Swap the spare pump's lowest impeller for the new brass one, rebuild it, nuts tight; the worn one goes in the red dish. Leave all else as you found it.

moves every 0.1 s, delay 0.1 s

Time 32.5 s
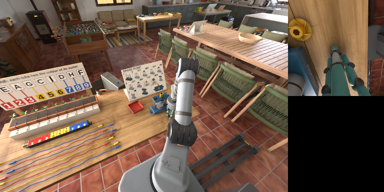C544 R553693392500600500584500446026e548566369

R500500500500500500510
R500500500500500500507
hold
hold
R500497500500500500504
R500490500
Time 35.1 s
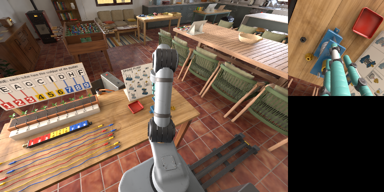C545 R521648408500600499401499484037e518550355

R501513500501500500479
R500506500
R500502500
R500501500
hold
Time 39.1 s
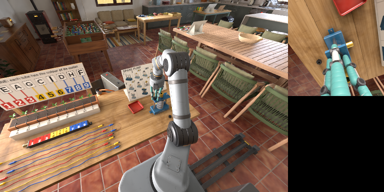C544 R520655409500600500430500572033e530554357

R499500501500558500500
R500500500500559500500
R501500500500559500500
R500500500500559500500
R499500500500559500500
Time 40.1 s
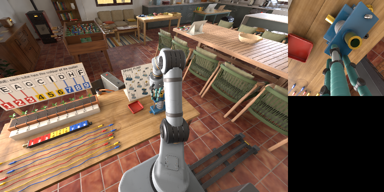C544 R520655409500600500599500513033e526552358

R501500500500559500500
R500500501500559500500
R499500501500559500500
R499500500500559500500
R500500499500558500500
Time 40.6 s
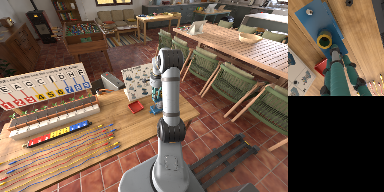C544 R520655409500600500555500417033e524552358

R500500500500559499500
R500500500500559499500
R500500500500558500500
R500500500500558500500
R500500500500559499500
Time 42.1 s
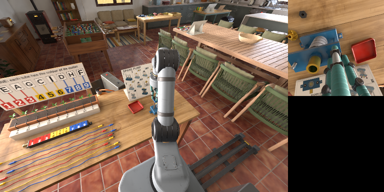C544 R520655409500600500452500412026e520552358

R500500500500441500500
R500500500500441500500
R500500500500440500500
R500500500500441500500
R501500500500441500500
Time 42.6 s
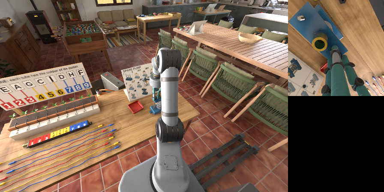C544 R520655409500600500559500419026e523552358

R501500500500441500500
R501500500500441500500
R501500500500441500500
R501500500500441500500
R501500500500441500500
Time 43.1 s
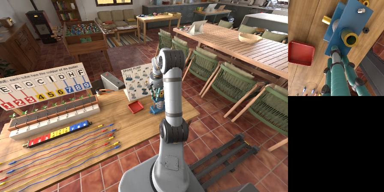C544 R520655409500600500599500517026e525552358

R500500500500440500500
R500500501500441500500
R500500501500441500500
R500500501500441500500e507504499
R500500501500441500500
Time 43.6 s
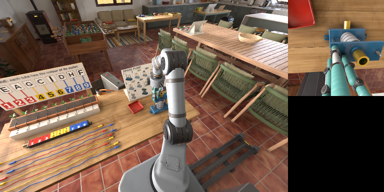C544 R520654409500600500527500596026e527553357

R500500501500440500500
R500500501500440500500
R500500500500445500510
R500500500500466500507
R499500500500488500500
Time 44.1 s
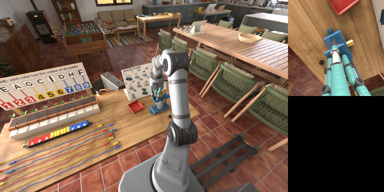C544 R520654409500600500430500571028e530554357

hold
hold
hold
R501500500500525500500
R501500500500550500500
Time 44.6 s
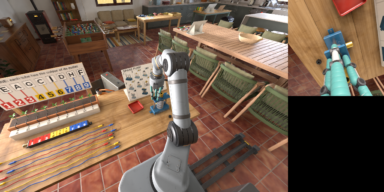C544 R520654409500600500430500571033e530554357

R500500500500559500500
R500500500500558500500
R500500500500558500500
R500500500500559500500
R500500500500559500500
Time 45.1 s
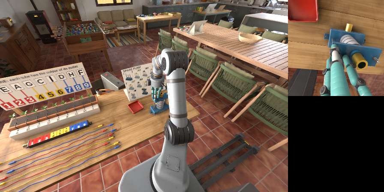C544 R520654409500600500532500595033e528553357

R500500500500559500500
R500500500500559500500
R500500500500559500500
R500500500500559500500e498499501
R500500500500558500500
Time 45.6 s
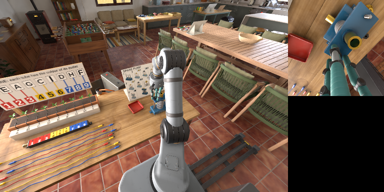C544 R521654409500600500599500512033e526552357

R500500500500558500500
R499500500500559500500
R499500500500559500500
R500500500500559500500
R501499500500559499500
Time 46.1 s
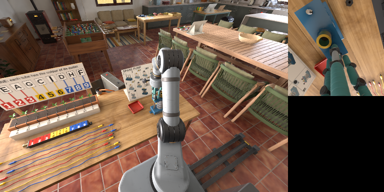C544 R520655409500600500555500417033e524552358

R500500500499559499500
R499500500500559500500
R500500501500559500500
R500500500500558500500
R500500500500558499500
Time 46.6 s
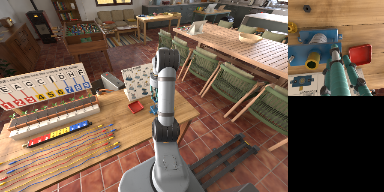C544 R520654409499600500449499414033e520552358

R500500500500559499500e497500499
R500500500500555500489
R501500500500536500500
R500500500500511500500
R499500500500479500500
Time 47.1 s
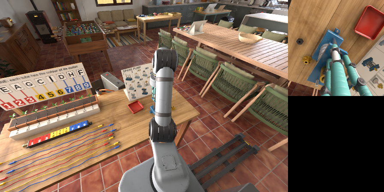C544 R520654409500600500401500484033e518552358

R500500500500453500500
R501500500500442500500
R500500500500441500500
R500500501500441500500
R500500500500441500500
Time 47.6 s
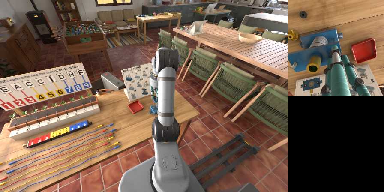C544 R520654409500600500452500412026e520552358

R500500500500441500500
R500500500500441501500
R500500500500441501500
R500500500500441500500
R500500500500441500500
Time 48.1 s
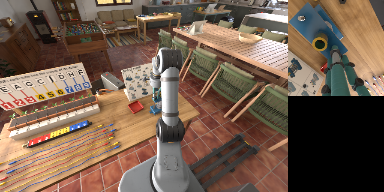C544 R520654409500600500559500419026e523552358

R500500500500441500500
R500500500500441500500
R501500500500440500500
R501500500500441500500
R501500500500441500500
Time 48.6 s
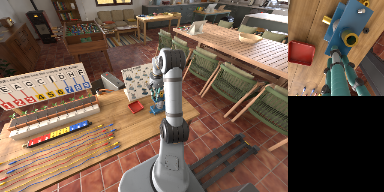C544 R520654409500600500598500518026e525552357

R501500500500441500500
R501500500500441500500
R501500500500441500500
R501500500500441500500
R501500500500441500500
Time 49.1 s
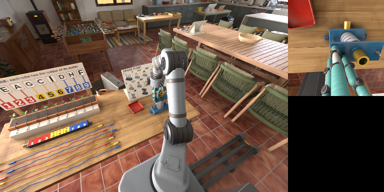C544 R520654409500600500527500596026e528553357

R501500501500441500500
R500500501500440500500
R500500501501444500510
R500500501501465500507
hold
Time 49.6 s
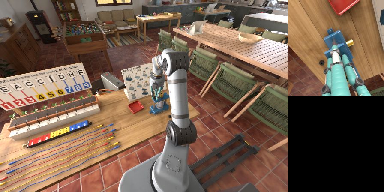C544 R520654409500600500430500571028e529554357

hold
hold
R500500499500500500500
hold
hold
hold
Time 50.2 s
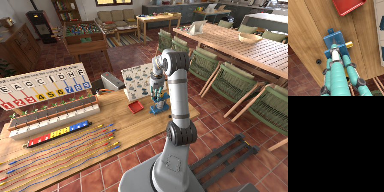C544 R520654409500600500427500568033e529554357

R500500500500525500500e502502500
R500500500500550500500
R500500500500558500500
R500500500500559500500
R500500500500559500500
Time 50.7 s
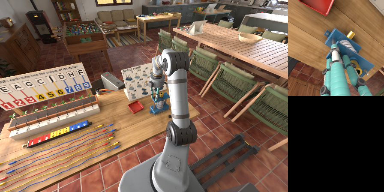C544 R520654409500600500488500599033e529554357

R500499501500559500500
R500499500500559500500
R500500500500558500500
R500501500500558500500
R500500500500559500500
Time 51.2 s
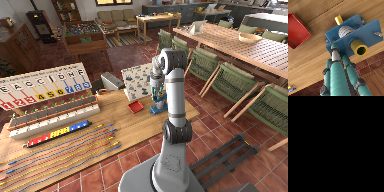C544 R520654409500600500584500555033e527553357

R500500500500559500500
R500500500500559500500
R500500500500559500500
R500500500500559500500
R500500500500559500500
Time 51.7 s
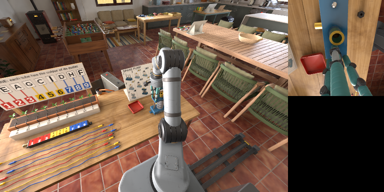C544 R521654409500600500586500449033e525552358

R500500500500559500500
R499500500500559499500e497499500
R499500500500559499500
R501500500500558500500
R500500500500558500500
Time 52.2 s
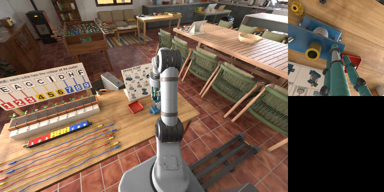C544 R520654409500600500491500400033e522552358

R499500500500559500500
R500500500500559499500
R500500500500559499500
R500500500500555500489
R500500500500536500500
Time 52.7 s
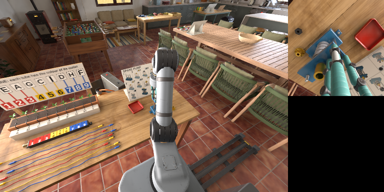C544 R520654409500600500407500463033e519552358

R500500500500511500500
R500500500500478500500
R500500500500453499500
R500500500500442499500
R500500500500440500500
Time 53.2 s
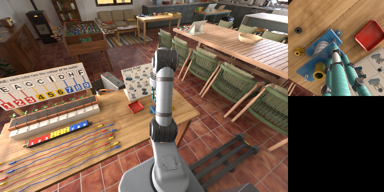C544 R520654409500600500419500442026e519552357

R501500500500440500500
R501500500500441500500
R501500500500441500500
R501500500500441500500
R501500500500441500500
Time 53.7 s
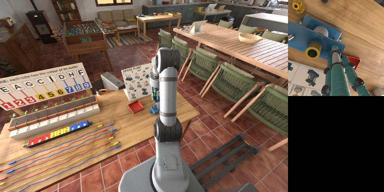C544 R520654409500600500518500402026e522551358

R501500501500441500500e509502500
R501500501500441500500
R501500501500441500500
R501500501500441500500
R501500501500440500500
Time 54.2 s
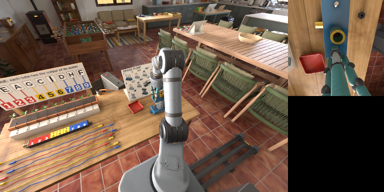C544 R520654409500600500596500473026e525552357

R500500501500441500500
R500500501500441500500
R500500501500441500500
R500500501500440500500
R500500501500441500500
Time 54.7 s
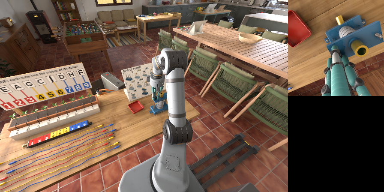C544 R520654409500600500566500575026e527553357

R500500501500441500500
R500500501500441500500
R500500500500441500500
R500500500500441500500
R500500500500444500510
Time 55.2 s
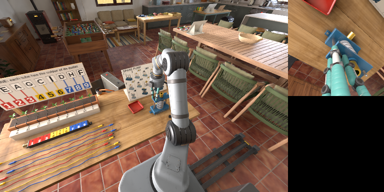C544 R520654409500600500461500592026e529554357

R500500500500465500507
R500500500500488500500
hold
hold
hold
R500500500500525500500
